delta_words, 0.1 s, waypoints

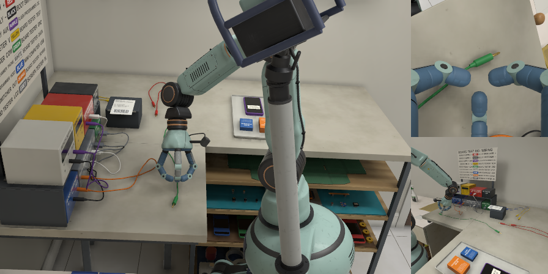R -34 784 1072, 5 84 -55, -82 -28 -50, 22, tips 0 -19 133, 17 9 133, -17 9 133. Base. Camera 1683, 3 51 86, 100 -6 0

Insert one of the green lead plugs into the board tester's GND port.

R right 3 down 30 near 18 ccw 1 open 1t500500501i500500499m500500500 B500500500
